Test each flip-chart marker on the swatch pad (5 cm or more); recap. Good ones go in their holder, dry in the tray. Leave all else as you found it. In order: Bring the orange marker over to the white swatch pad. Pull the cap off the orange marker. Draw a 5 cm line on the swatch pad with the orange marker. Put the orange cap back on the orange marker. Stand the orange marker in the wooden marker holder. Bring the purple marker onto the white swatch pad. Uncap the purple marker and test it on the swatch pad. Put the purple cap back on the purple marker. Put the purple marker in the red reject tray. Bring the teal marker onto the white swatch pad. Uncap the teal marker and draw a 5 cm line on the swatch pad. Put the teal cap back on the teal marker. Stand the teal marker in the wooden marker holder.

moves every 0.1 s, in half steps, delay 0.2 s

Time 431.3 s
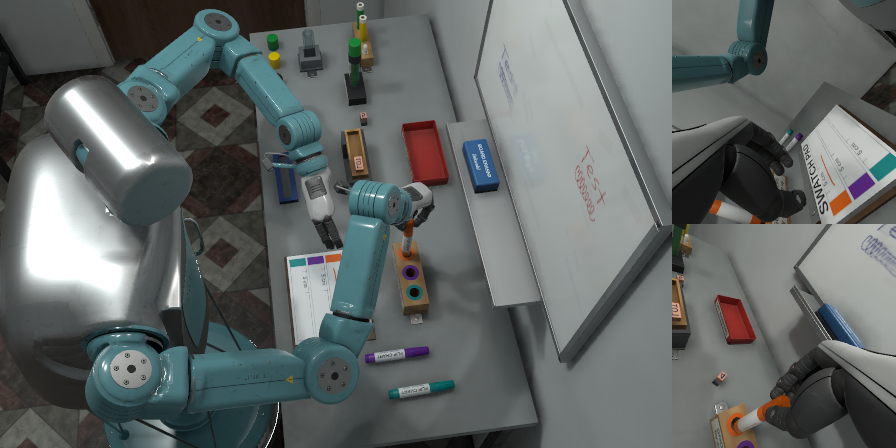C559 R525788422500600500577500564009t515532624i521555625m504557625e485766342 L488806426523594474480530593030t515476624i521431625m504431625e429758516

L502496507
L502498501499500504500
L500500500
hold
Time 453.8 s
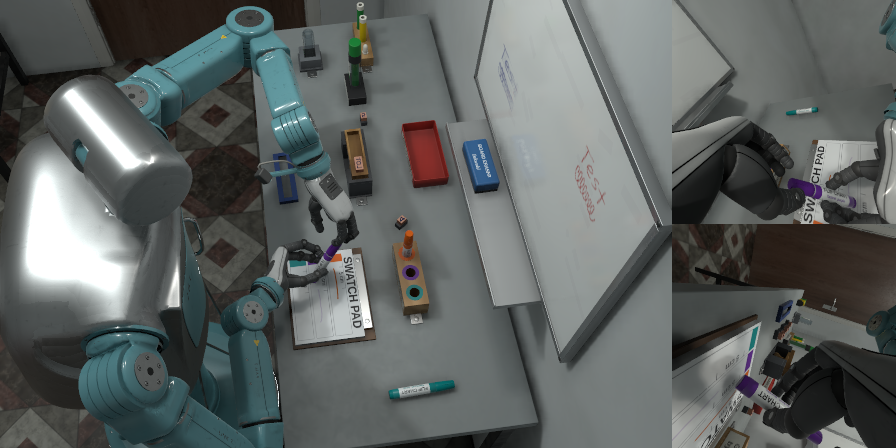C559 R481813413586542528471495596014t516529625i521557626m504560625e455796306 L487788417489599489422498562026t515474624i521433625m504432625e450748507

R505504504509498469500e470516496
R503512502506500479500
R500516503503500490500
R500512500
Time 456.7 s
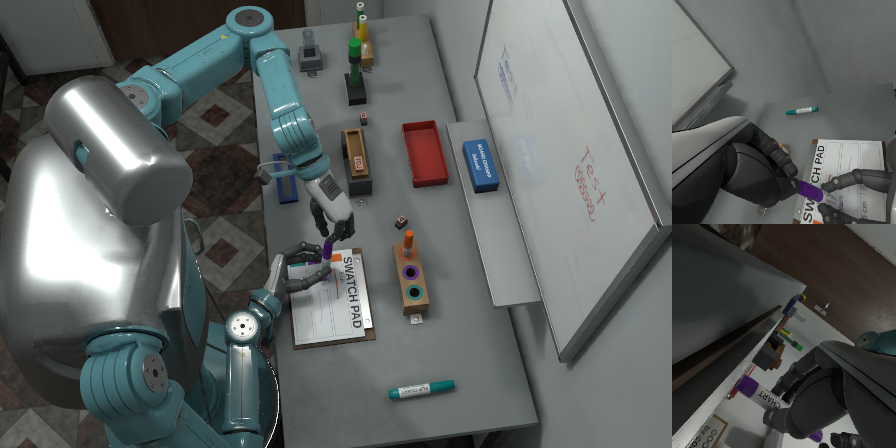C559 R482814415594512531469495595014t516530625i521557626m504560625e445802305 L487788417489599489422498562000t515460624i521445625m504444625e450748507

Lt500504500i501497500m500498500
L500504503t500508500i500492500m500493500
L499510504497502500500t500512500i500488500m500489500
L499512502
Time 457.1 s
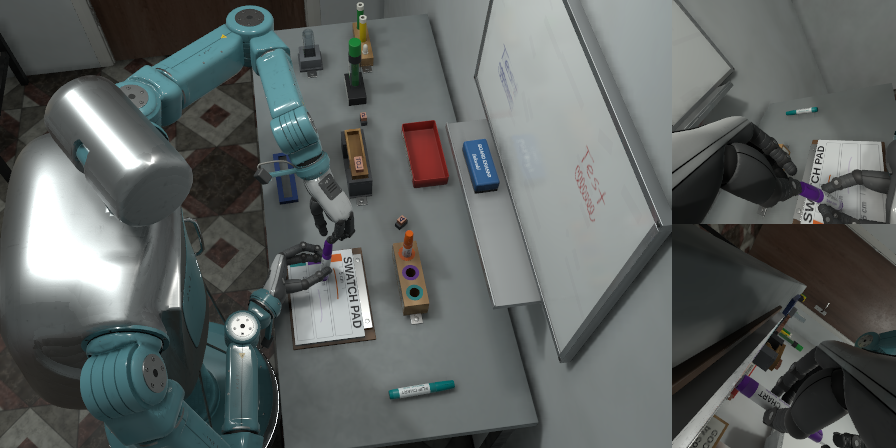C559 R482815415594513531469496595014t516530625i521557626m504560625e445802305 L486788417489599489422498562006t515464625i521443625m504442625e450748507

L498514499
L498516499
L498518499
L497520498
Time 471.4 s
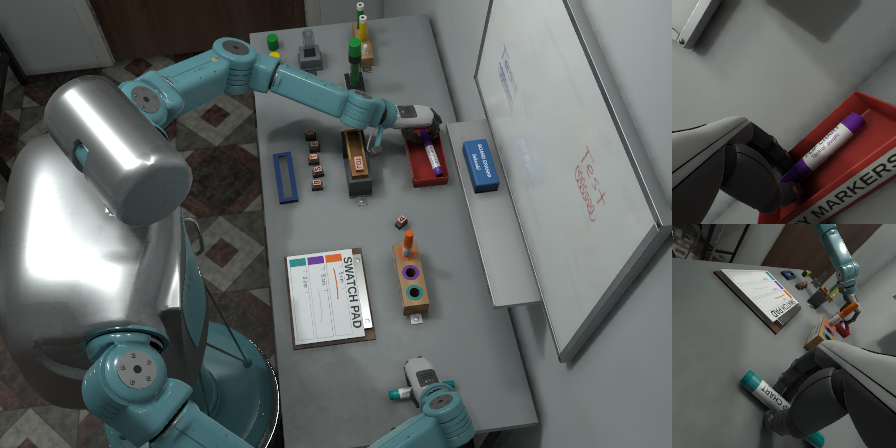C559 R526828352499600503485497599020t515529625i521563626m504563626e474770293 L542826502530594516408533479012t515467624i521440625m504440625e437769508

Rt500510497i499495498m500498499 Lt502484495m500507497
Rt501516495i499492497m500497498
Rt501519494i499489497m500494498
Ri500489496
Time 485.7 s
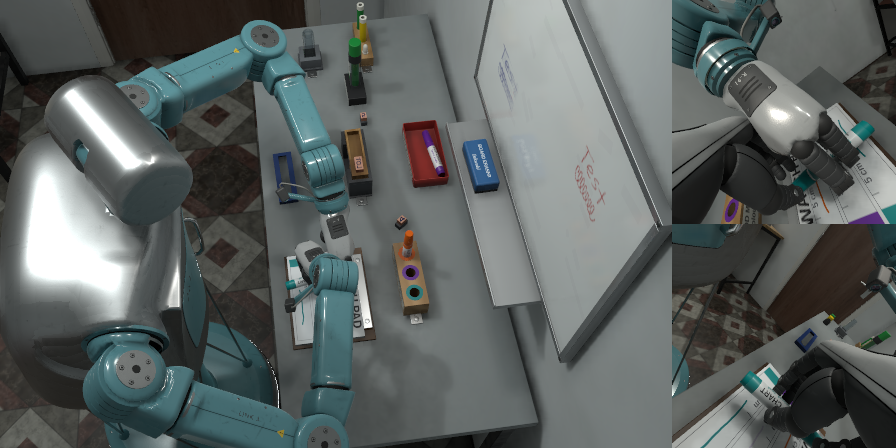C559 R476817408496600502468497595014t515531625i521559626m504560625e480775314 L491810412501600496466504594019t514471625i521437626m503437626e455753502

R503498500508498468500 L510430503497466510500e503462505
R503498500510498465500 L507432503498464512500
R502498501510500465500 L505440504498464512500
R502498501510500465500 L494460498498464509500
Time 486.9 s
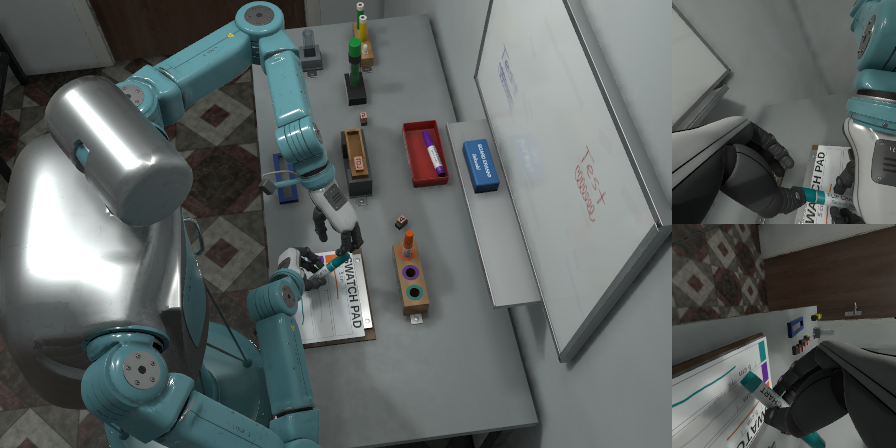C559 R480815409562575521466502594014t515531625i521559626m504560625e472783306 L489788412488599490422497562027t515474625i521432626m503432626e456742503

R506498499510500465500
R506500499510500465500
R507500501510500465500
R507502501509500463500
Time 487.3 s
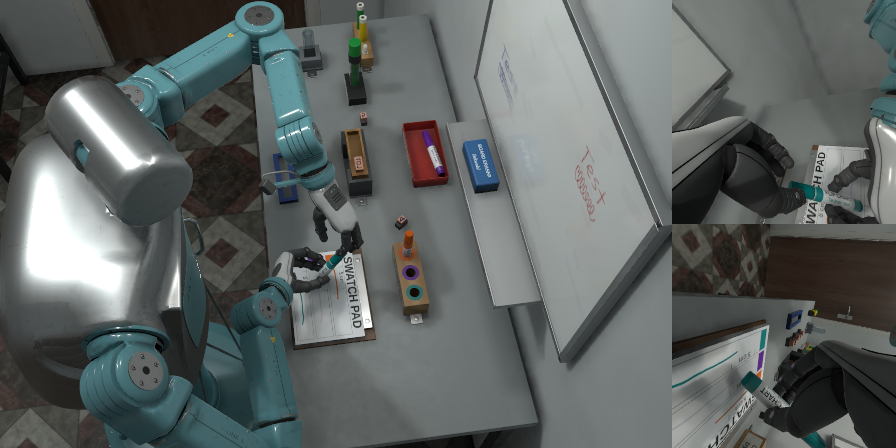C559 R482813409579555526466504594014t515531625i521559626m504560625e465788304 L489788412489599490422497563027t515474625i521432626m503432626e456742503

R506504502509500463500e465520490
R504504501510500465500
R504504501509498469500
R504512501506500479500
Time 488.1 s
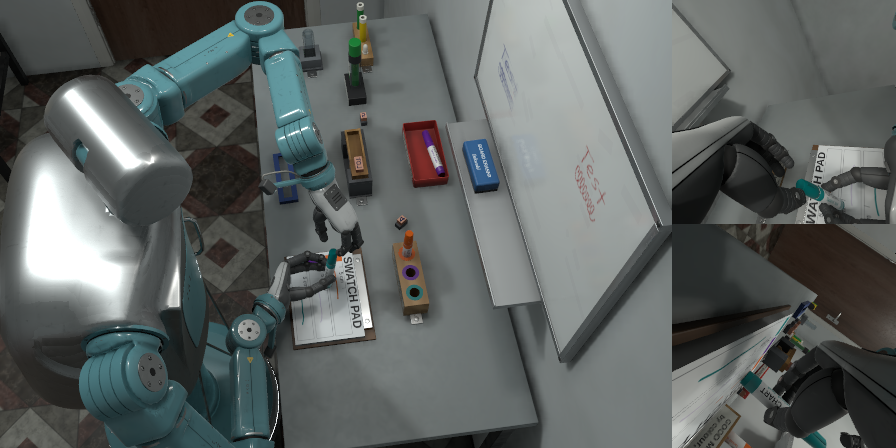C559 R484815409594518530468506595014t515531625i521559626m504560625e451797301 L489788412489599490422497563027t515474625i521432626m503432626e456742503

L503504500500500503500t500493500i500506500m501506500
L506510499501500506500
L504512501501500506500t500493500i500507500m500506500
L500512500t500494499i500507499m500506499
L498514499i500504499m500503499
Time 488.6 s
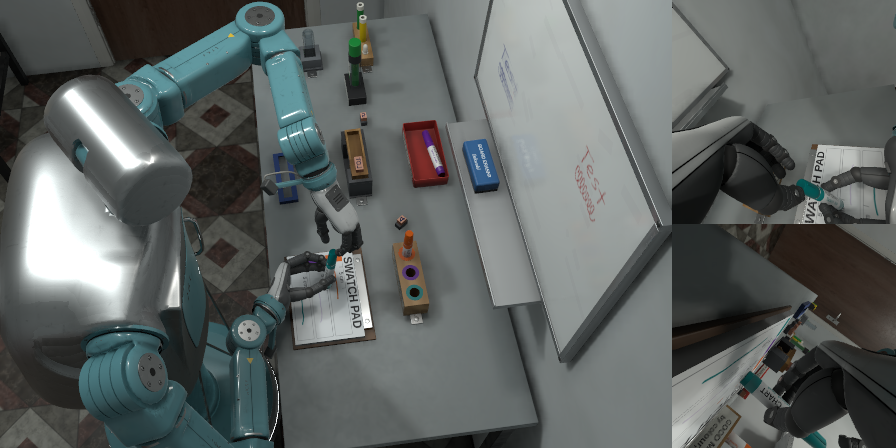C559 R484815409594518530468506595014t515531625i521559626m504560625e451797301 L489789412487599491422495563018t515469625i521436626m504436626e456742502

L497516498t501489496i499507497m500504498
L498518499t500499500i500501500m500501500
L496520499t501495498i500504499m500502499
L496522502t501492497i500506498m500504499
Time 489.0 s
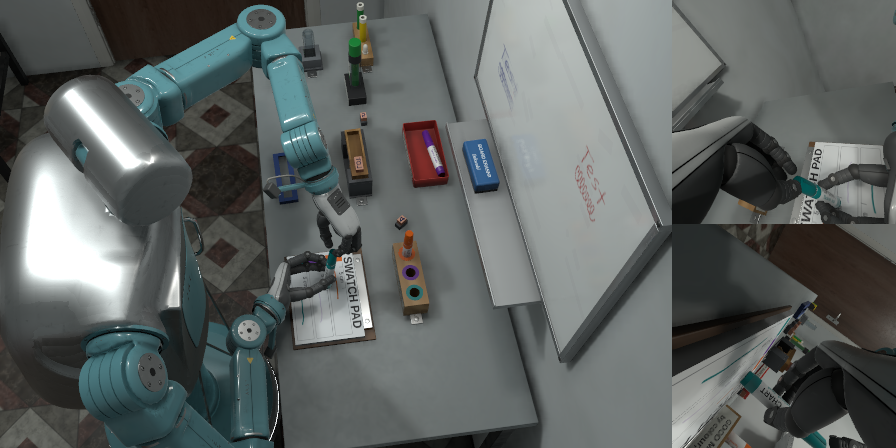C559 R484815409594518530468506595014t515531625i521559626m504560625e451797301 L489792412485599491422494563005t515462623i521443624m504442625e457744502

L495528503t501488495i500507497m500505498
L493534505t501492497i500504499m500502499
L492536504
L491538505
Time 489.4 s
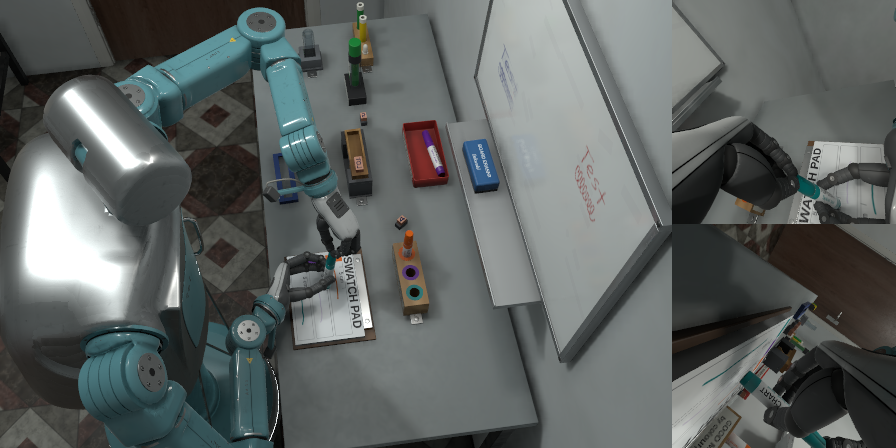C559 R484815409594518530468506595014t516531625i521559626m504560625e451797301 L489794411487599490422496563000t516460622i521448623m504446623e456746502

L493534505
Rt500517495m500496499 L495522503
L498504503e505492497
L498480503503502500500e503480500
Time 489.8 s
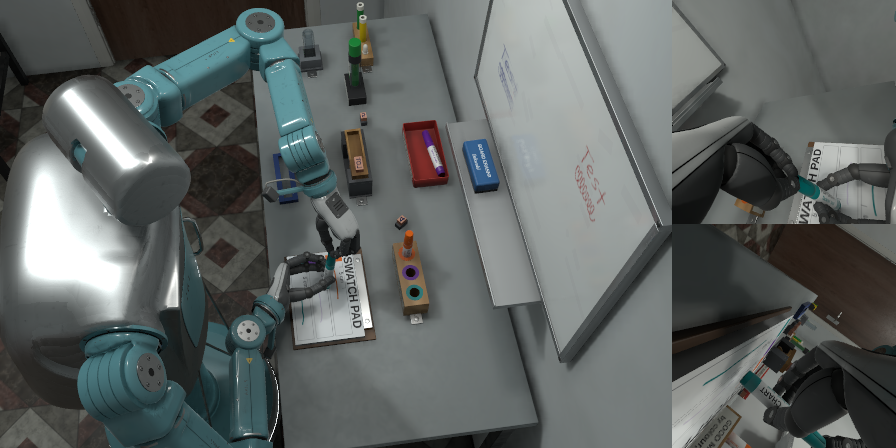C559 R484815409594518530468506595014t516531625i521559626m504560625e451797301 L489794411487599489422497563000t516460622i521449622m504446623e456746502

L497458500501502496500t501494498e500474503
L499462502499500494500i499502499m500500501
Lt500506503i500496502m500497502
Lt500503502i500497501
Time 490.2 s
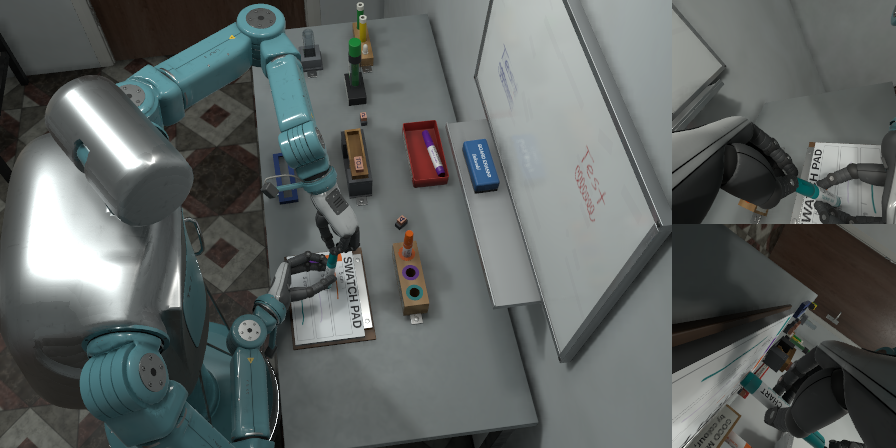C559 R485815409594518530468506595014t515531625i521559625m504560626e451797301 L488790412487599491422496563000t516458622i521448624m504446623e456742502

Lt500498500i500501500m500499500
Lt500505501i500495501m500496501
L503504502496500505500t500512501i500489501m500491501
L508510506494500508500t500515501i500486501m500489501
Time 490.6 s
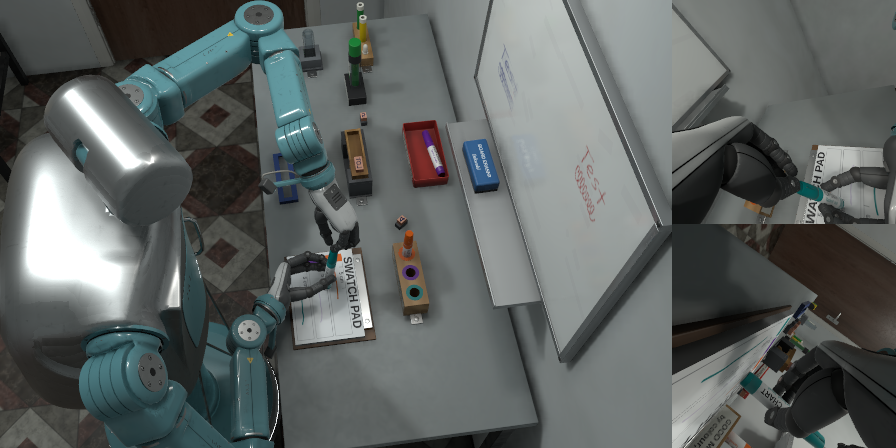C559 R484815409594518530468506595014t514531625i521559625m504560626e451797301 L488788412488599490422497563000t515459623i521446624m504443625e456742503

L506512505495500506500m500492500
L500512500
L497514498
L497518498
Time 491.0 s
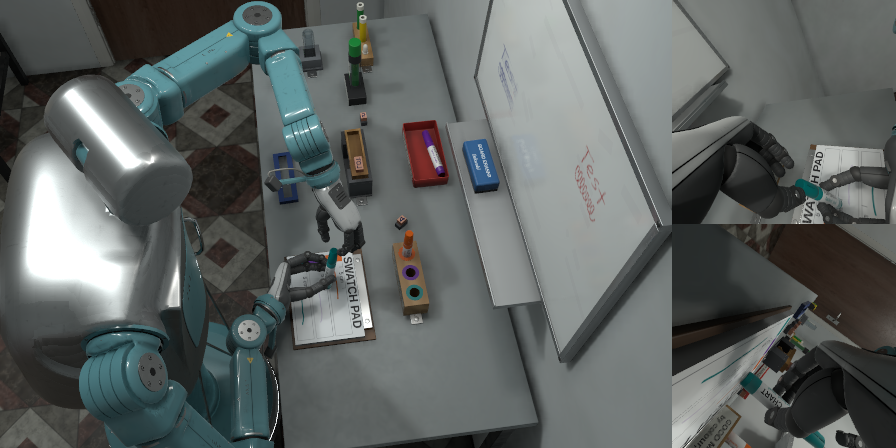C559 R484815409594518530468506595014t514531625i521559625m504560626e451797301 L489790412485598487422496563026t515474624i521432626m504433625e455743504

L498520496
L497522495
L495524496
L497522498
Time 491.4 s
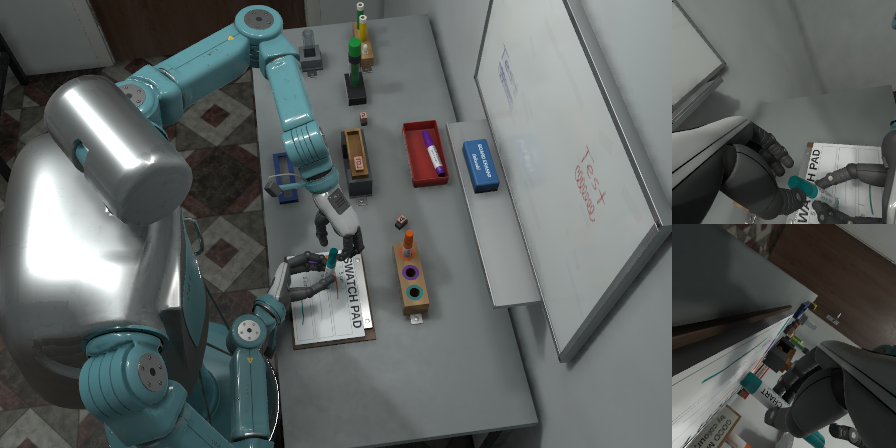C559 R484815409594518530468506595014t514531625i521559625m504560626e451797301 L489794412484598487422496563028t515475624i521431626m504432625e455745503

L498518499
Rt503517495m500495498 L498512499
L498506499
L500502500
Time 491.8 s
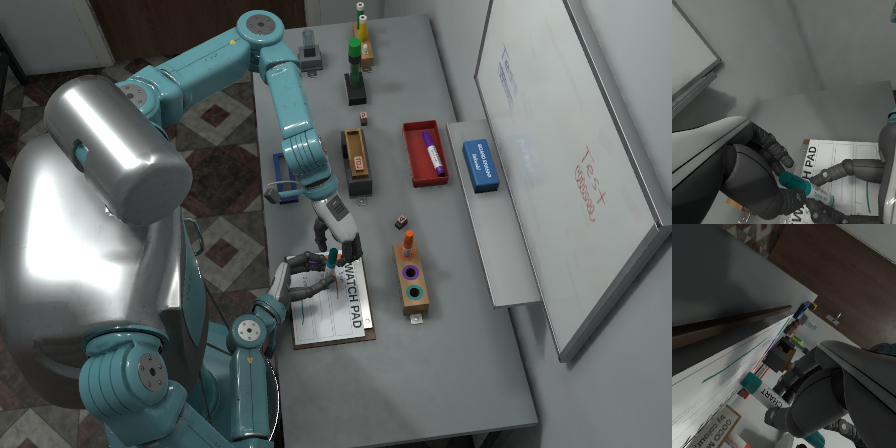C559 R484815409594518530468506595014t514531625i521559625m504560626e451797301 L488798411484598487422496563028t515475624i521431626m504432625e455748503

hold
hold
L500500500t500495500i500506500m500505500
L500502500
Lt500495500i500506500m500505500
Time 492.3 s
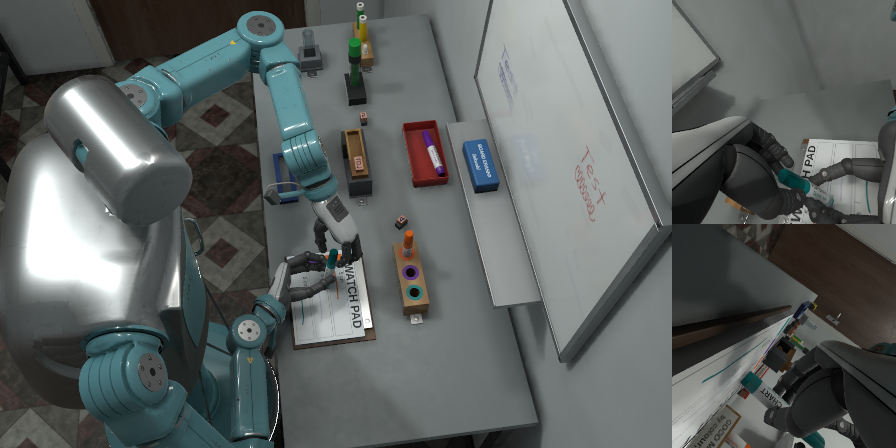C559 R484815409594518530468506595014t515531625i521559625m504560626e451797301 L488798411484598487422496563028t515475624i521431626m504432625e455748503

Lt500496500i500506500m500505500
Lt500496500i500506500m500505500
L500498500t500496500i500507500m500505500
Lt500498500i500501499m500506500
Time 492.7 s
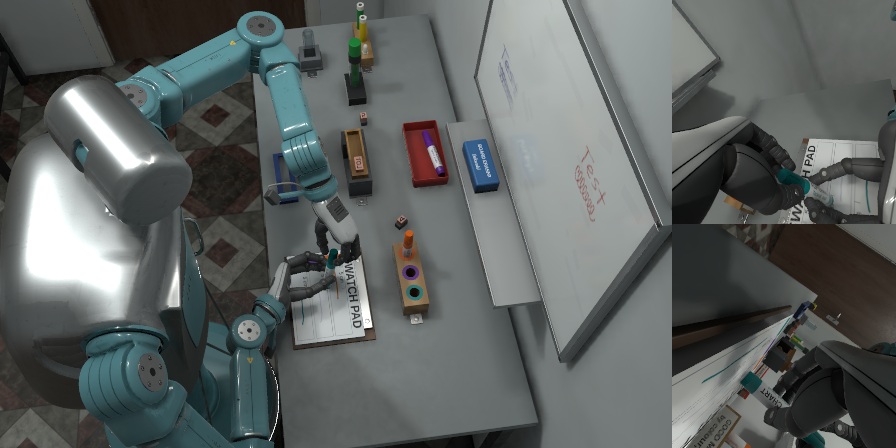C559 R484815409594518530468506595014t515531625i521559625m504560626e451797301 L488799411484598487422496563016t516469624i521438626m504438625e455748503

Lt499500500m500503500
L500498500t500493498i500507498m500502499
L500496500t501488496i499510497m500502497
L500496500t501487496m500503498
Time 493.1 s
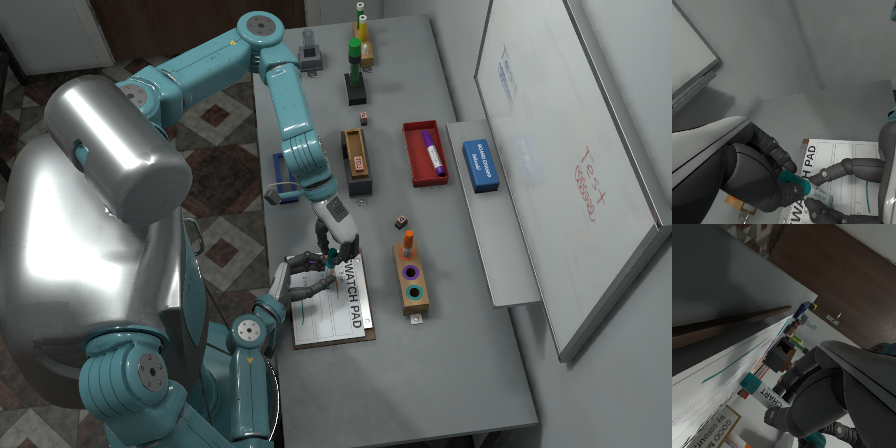C559 R484815409594518530468506595014t515531625i521559625m504560626e451797301 L488798411485598487422496563012t515469625i521441626m504442626e455748503

L502496501i499509497m501504498
L502496501t501487496
Lt501486496i500510497m501505498
Lt502484495i499511496
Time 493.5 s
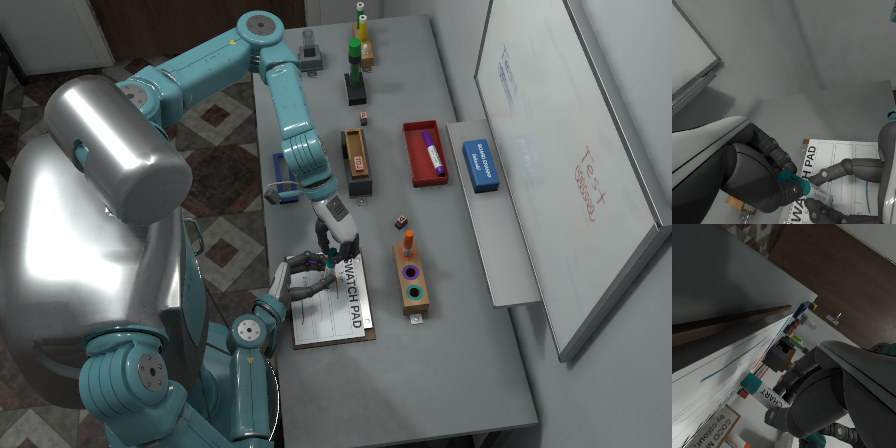C559 R484815409594518530468506595014t514531625i521559625m504560626e451797301 L488798411484598487422496563010t515467624i521443626m504442625e455748503

Li499512496m500506498
Rt503513497i500491497m500496498
Rt501504499i500497499m500499499 L500500500m500506497
R498502499t500499500i500501500m500501500 L498504499
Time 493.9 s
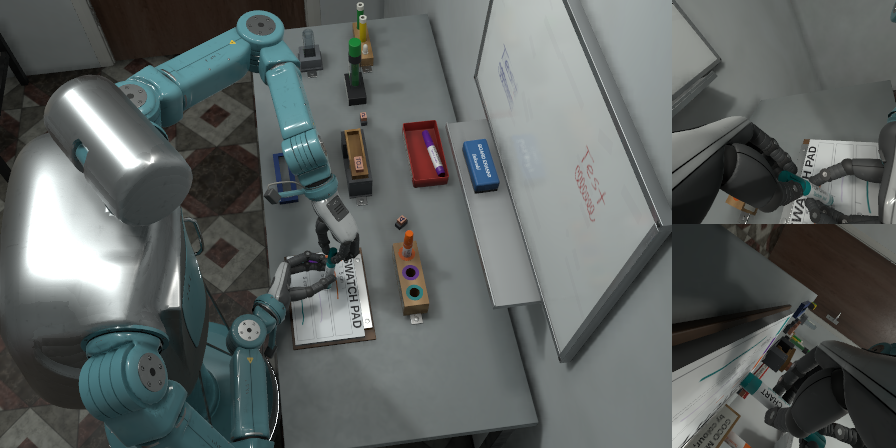C559 R484815409594518530468506595014t514531625i521559625m504560626e451797301 L488798411484598487422496563009t515467624i521443626m504442626e455748503

R497502498t500499500i500501500m500501500
R494500498t500498500i500502500m500502500 L500498500
R482492493t500498500i500502500m500502500 L506480502
R470486489500500503500t500495500i500506500m500506500 L514462501501498498500
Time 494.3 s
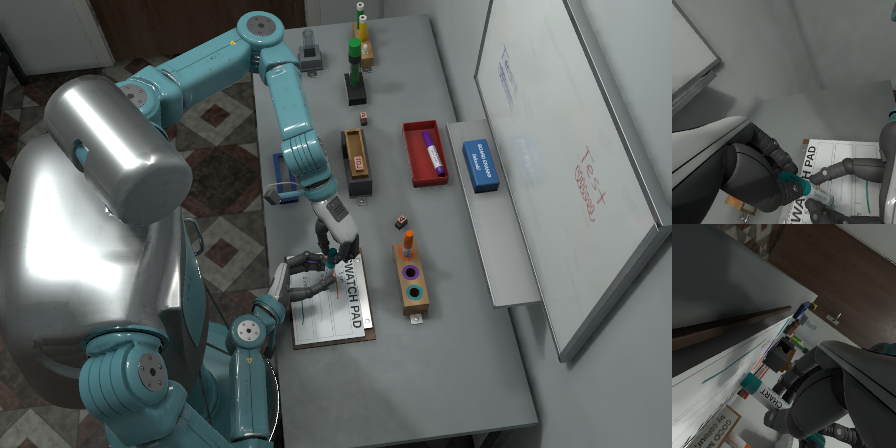C559 R484815409594518530468506595017t514529625i521561626m504562626e451797300 L488798411485598487422496563009t515467624i521443626m504443625e455748503

R472482480500502513500t501495500i500508500m500507500 L540458488507492495500e529468477
R484482475501502524500i500506500 L567462471509486492500e549470452
R501484473503502531500t501499500 L583472457512484489500e558476434
R513488474504504534500 L589480453513482487500e557480423
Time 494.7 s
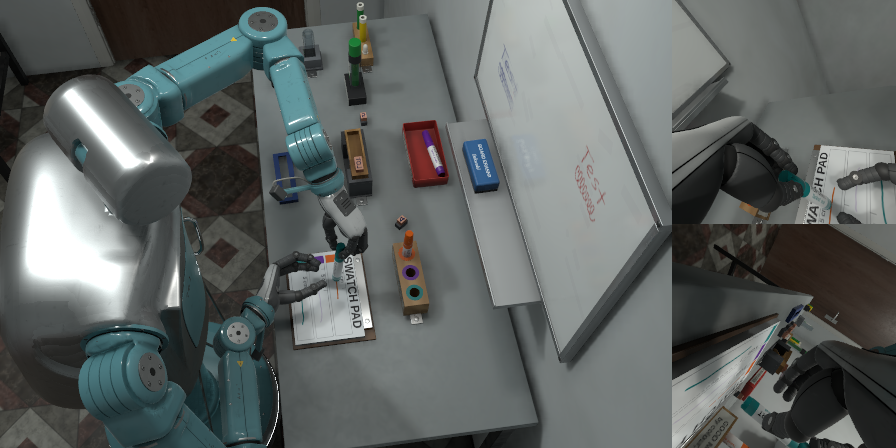C559 R479812406592524530468504595029t514524625i521568626m504568626e449797298 L494791410487599489420496560009t515467624i521443626m504443625e457744501

R516488477504504534500 L589484456513482487500
R516488477505504535500 L587488462513484487500
R517490475504504537500 L576496476507488491500
R517490475503502535500 L563504489504494495500
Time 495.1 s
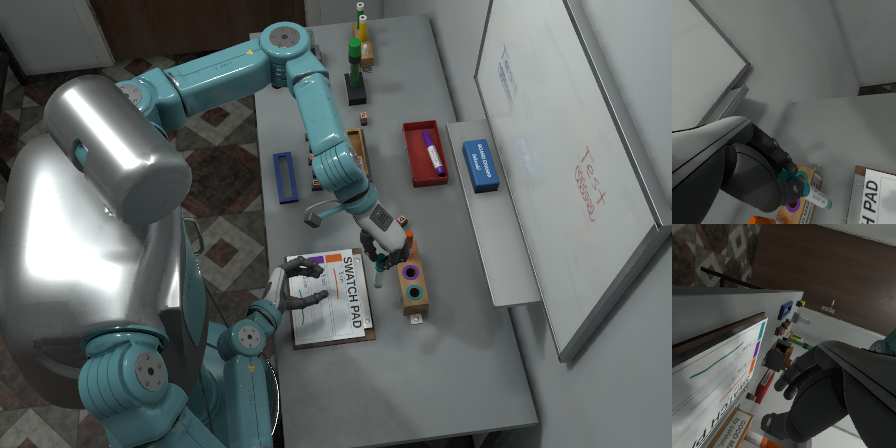C559 R481810401585545529471494595031t515524625i521569626m504569626e454791293 L513787401496600497413498549009t515467624i521443626m504443625e469739486

R517490478503502535500 L550508499
R517490478504504534500 L539508503
R519490477504504534500 L520504503500500497500
R516492477504504534500
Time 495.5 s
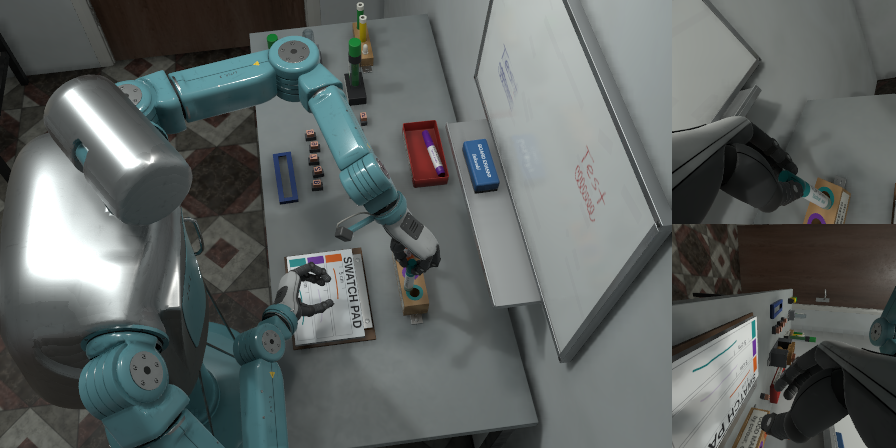C559 R484809395571565528476485596031t515524625i521569626m504569626e459783288 L526787399499600500411499545009t515467624i521443626m504443625e473739476

R512494482502502527500 L500500500
R510496488502502517500
R505498494501500508500
hold
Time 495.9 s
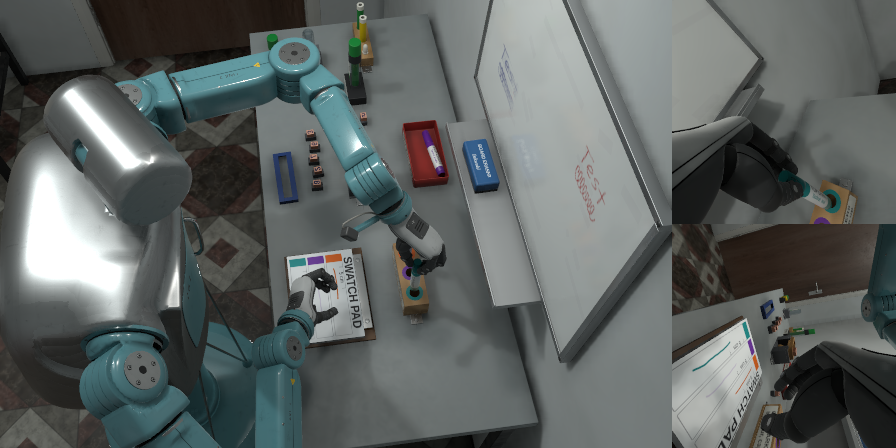C559 R486808391556578528482478596031t515524625i521569626m504569626e462774283 L528788399500600500411500545009t515467624i521443626m504443625e473740476

R500500500
hold
hold
L502506504493498502500
L503510505486498504500
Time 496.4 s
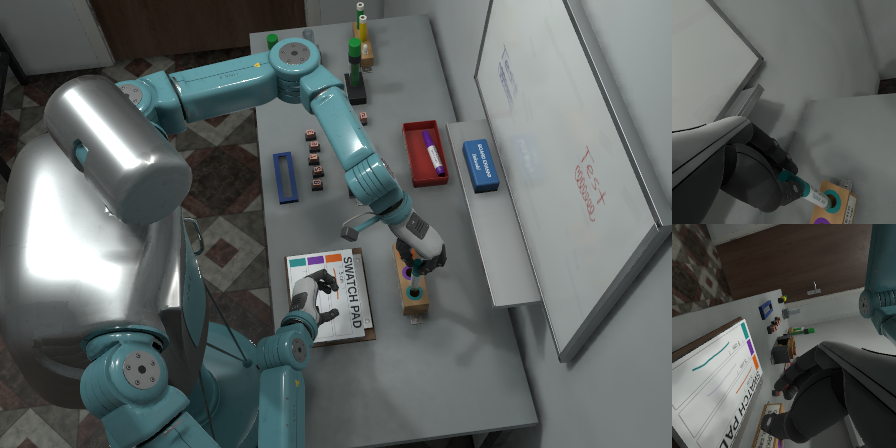C559 R487808391554579529483477596031t515524625i521569626m504569626e463772282 L528788399500600500411500545009t515467624i521443626m504443625e473740476

L505510504t502483494m500504498
L502508501
L498510499
L500514500
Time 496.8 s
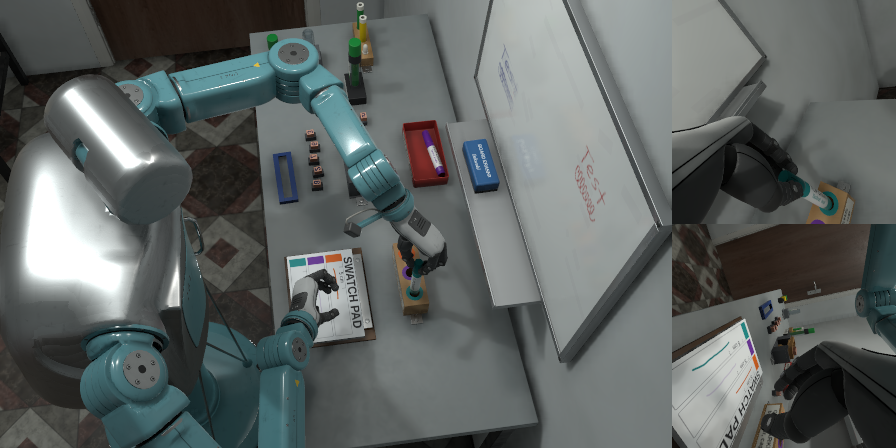C559 R487808391554579529483477596031t515524625i521569626m504569626e463772282 L528789399498600494410501544009t516466624i521443626m504442625e473742478

hold
L500506500500500500500
hold
L499506502
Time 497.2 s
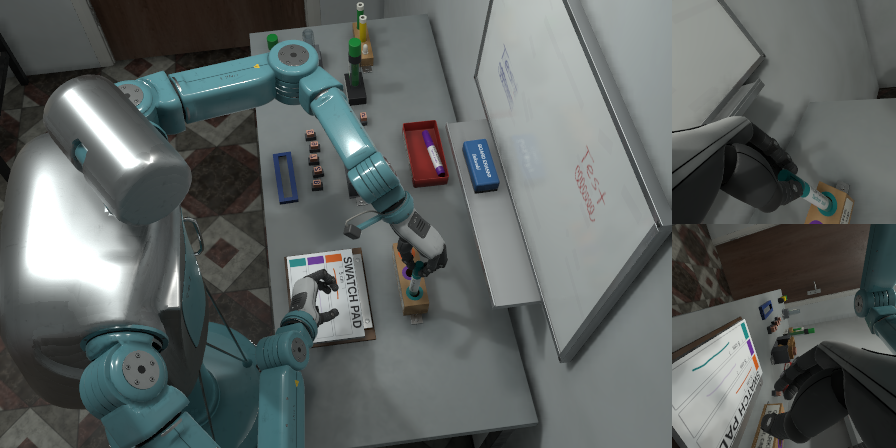C559 R487808391554579529483477596031t515524625i521569626m504569626e463772282 L528790399499600494410502544008t516466624i521443626m504442625e472743478

hold
L499500502e502492501
L499496502
L500490500
L500486500
L500490500
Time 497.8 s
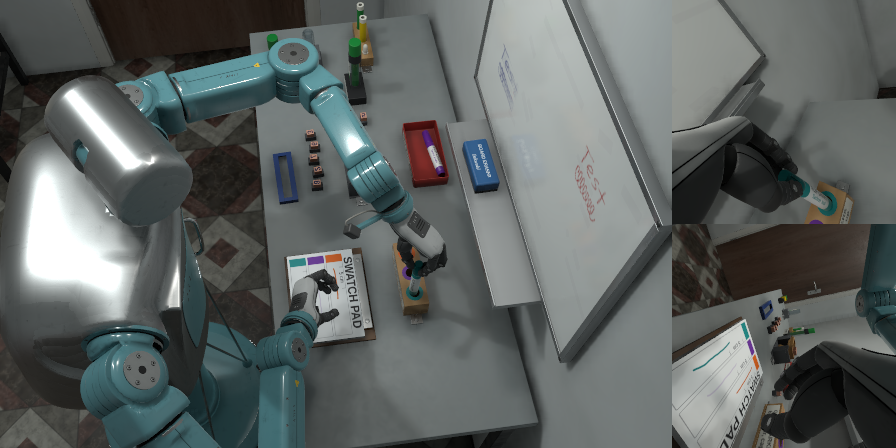C559 R487808391554579529483477596031t515524625i521569626m504569626e463773282 L528790399498600494410501544008t516466624i521443626m504442625e473742478

hold
hold
L500500500497500498500
L500502500497500495500
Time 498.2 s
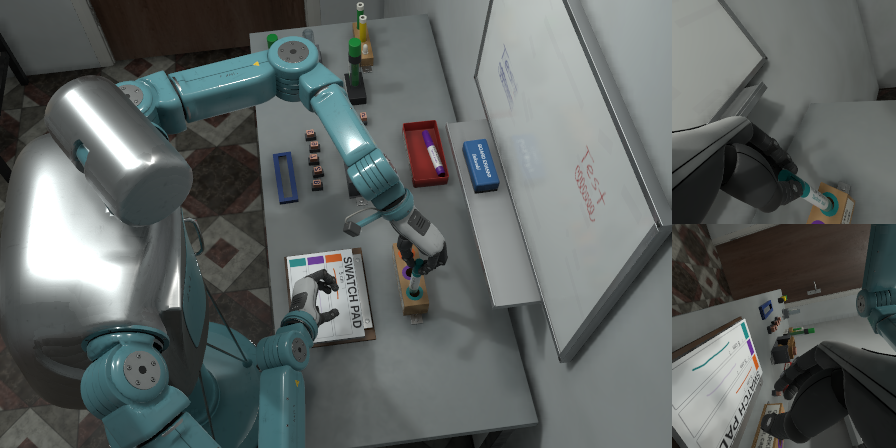C559 R487808391554579529483477596031t515524625i521569626m504569626e463773282 L528788399498600494410501544008t516466624i521443626m504442625e473741478

L500506500
L500508500498500499500
L500512500
L500514500
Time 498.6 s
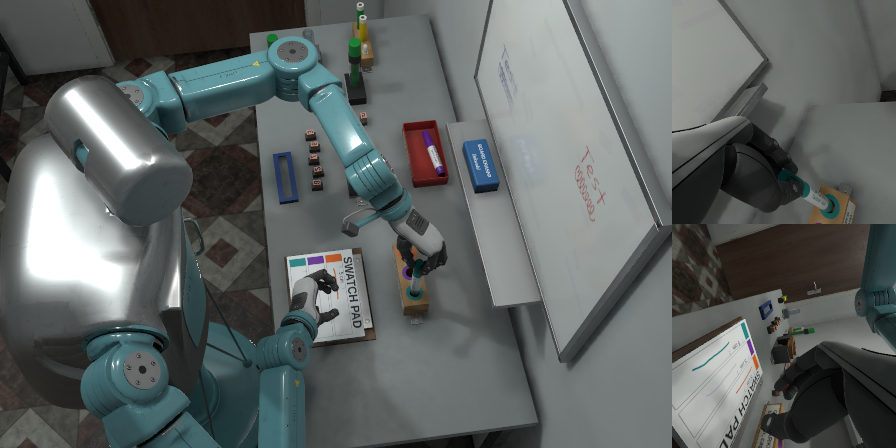C559 R487808391554579529483477596031t515524625i521569626m504569626e463773282 L528789399501600492411504544008t516466624i521443626m504442625e472742479

L500510500
hold
hold
L499514502
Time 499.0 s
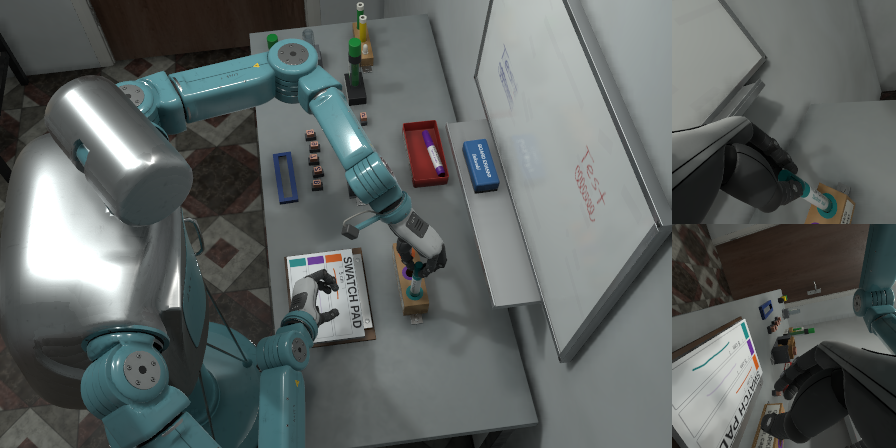C559 R487808391554579529483477596031t515524625i521569626m504569626e463773282 L528791399501600492411504544008t516466624i521443626m504442625e472744479

L500528500
L500536500
L500534500
L500526500
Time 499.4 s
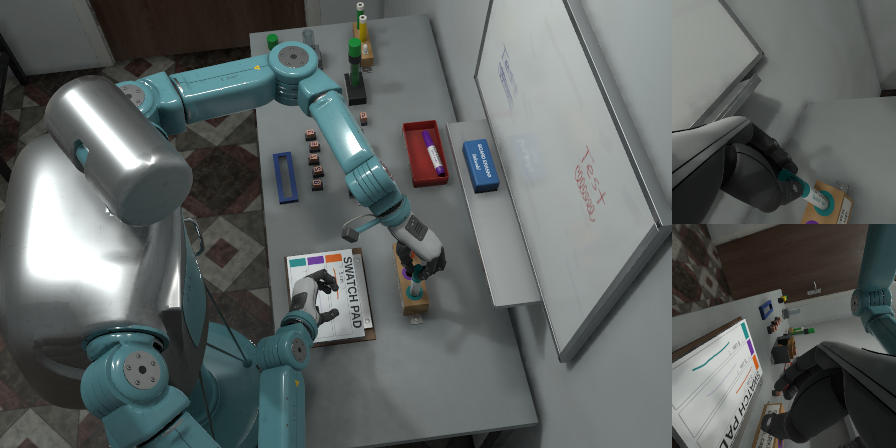C559 R487808391554579529483477596031t515524625i521569626m504569626e463773282 L528795399501600492411504544008t516466624i521443626m504442625e472745479

L500518500
hold
hold
hold
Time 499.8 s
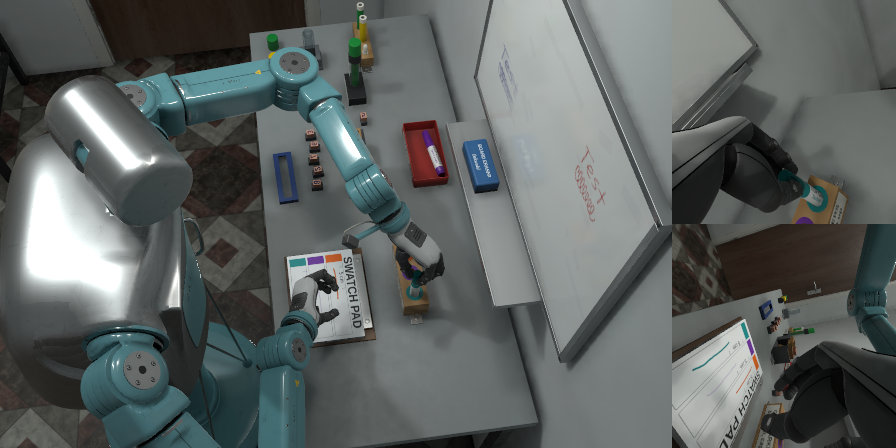C559 R487808391554579529483477596031t515524625i521569626m504569626e463773282 L528800399501600492410504544008t516466624i521443626m504442625e471749479

L500498500t501492498i499506498m500503499
Lt499500500i500501500m500501500
L500498500t500501500i500499500m500499500
L500494500t500501500i500498500m500498500
L500476500t500501500i500498500m500497500
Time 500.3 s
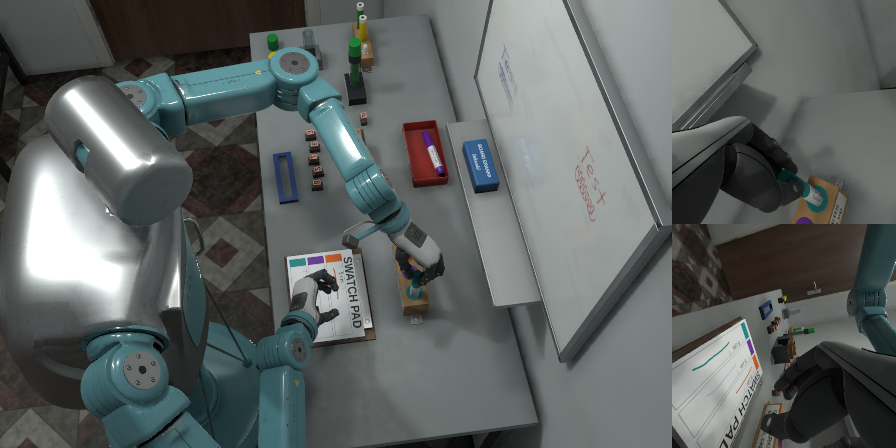C559 R487808391554579529483477596031t515524625i521569626m504569626e463773282 L528800399501600492411504544010t515467624i521442626m503442626e471749479

L498456503t500502500i500497500m500497500e501470506
L489438520t500508500i500490499m500492500e495460522
L480432535i500490499m500492500e486460537
L479444539t500505500i500493499m501494500
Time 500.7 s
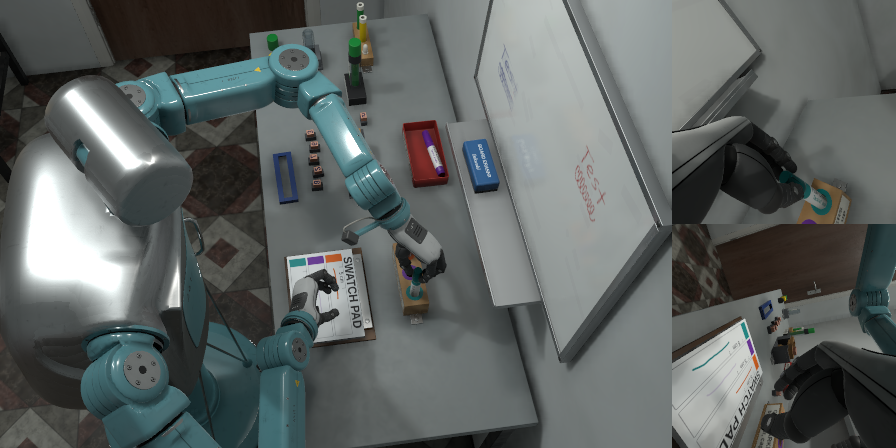C559 R487808391554579529483477596031t515524625i521569626m504569626e463773282 L528795399501600492411504544015t515469625i521440626m503439626e472746479

L481462533
L488482518
hold
hold
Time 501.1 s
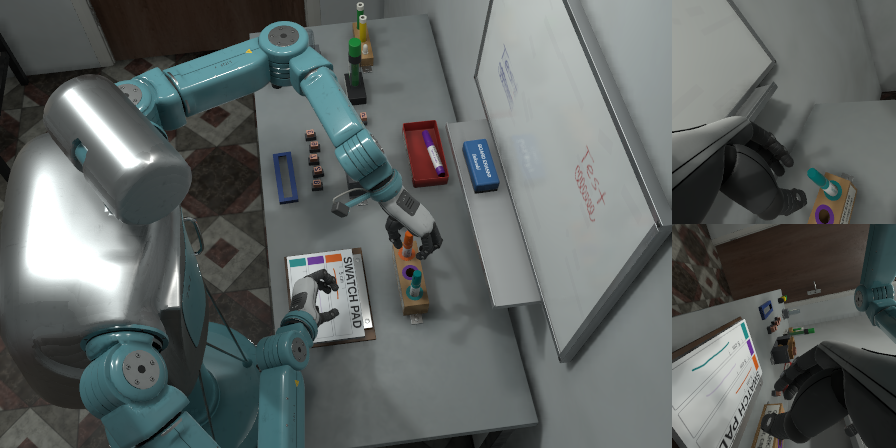C559 R487808391554579529483477596031t515524625i521569626m504569626e463772282 L524783407501600492411505544030t515476625i521431625m504431626e468739487

hold
hold
hold
hold
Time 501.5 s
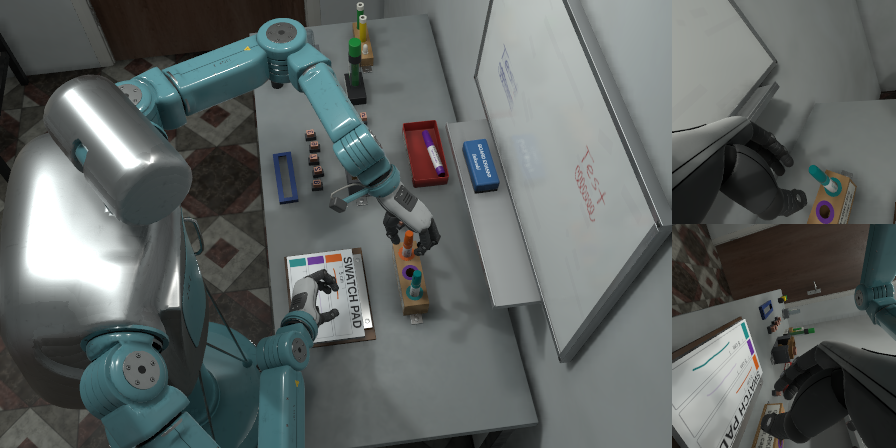C559 R487808391554579529483477596031t515524625i521569626m504569626e463772282 L523783407501600492411504544030t515476625i521431625m504431626e468739488

hold
hold
hold
hold
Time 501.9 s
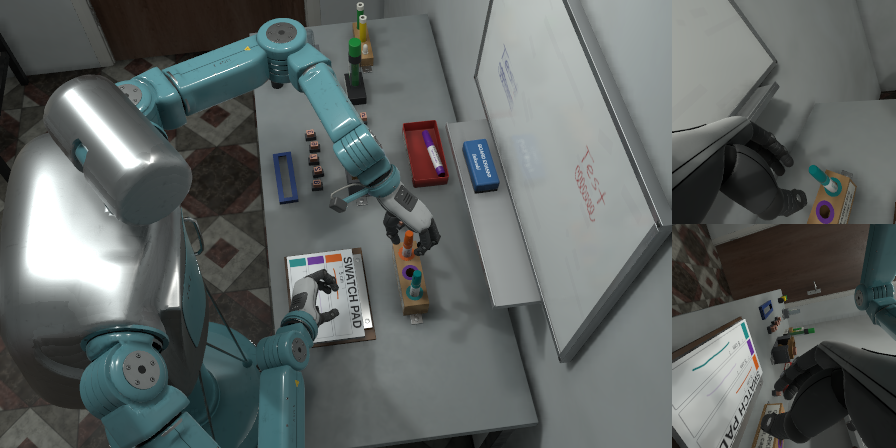C559 R487808391554579529483477596031t515524625i521569626m504569626e463772282 L523783407501600492411504544030t515476625i521431625m504431626e468739488

done
